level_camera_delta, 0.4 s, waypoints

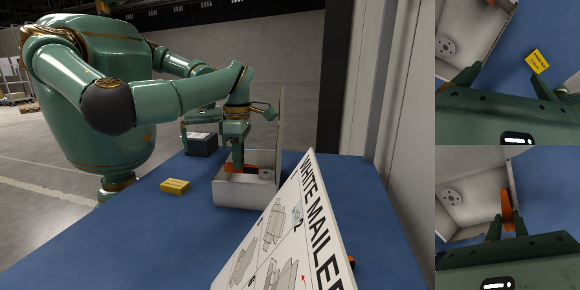R 39 257 592, -1 100 -1, -29 -1 -96, 25. L -54 249 714, 0 99 -12, -100 -1 -9, 106. Base. Camera 377, -2 33 94, 100 6 0

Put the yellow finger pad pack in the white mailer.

R511502516500500499490 L417532491494564502500 B500500500
